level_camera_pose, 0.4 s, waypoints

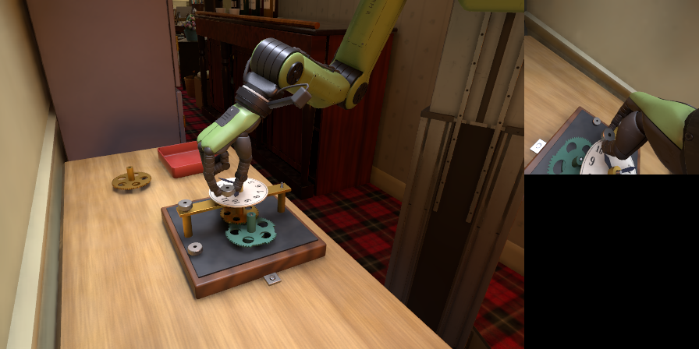R -59 289 533, 1 100 0, -89 1 -45, 10, tips 16 28 124, 15 62 125, 7 45 63, -10 42 56. Base. Camera 430, 0 44 90, 100 -1 0
R485572383501600500411501455010t500500500i500500500m500500500r500500500 B500500500

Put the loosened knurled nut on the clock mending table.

R469581369500600500412500452000t501513496i502486495m500500499r500501499
